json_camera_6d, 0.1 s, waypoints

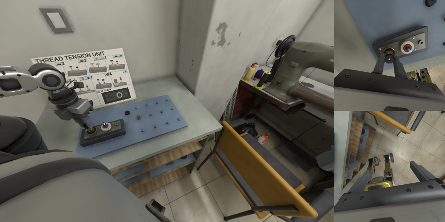R 287 93 139, 0 71 70, 87 35 -35, 110. L -325 55 451, 0 71 70, 98 13 -13, 25. Base. Head 30 45. Camera 460, 0 -71 -71
{"right": {"position": [0.287, 0.093, 0.139], "rotation": [0.498, -0.611, 0.615, 0.867, 0.351, -0.353], "gripper": 0.110}, "left": {"position": [-0.325, 0.055, 0.451], "rotation": [0.182, -0.692, 0.699, 0.983, 0.129, -0.129], "gripper": 0.025}, "base": [0.000, 0.000, 0.000], "head": [0.521, 0.783]}

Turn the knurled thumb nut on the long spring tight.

{"right": {"position": [0.287, 0.093, 0.140], "rotation": [0.498, -0.611, 0.615, 0.867, 0.351, -0.353], "gripper": 0.110}, "left": {"position": [-0.325, 0.055, 0.451], "rotation": [0.458, -0.630, 0.628, 0.889, 0.319, -0.329], "gripper": 0.012}, "base": [0.000, 0.000, 0.000], "head": [0.516, 0.783]}
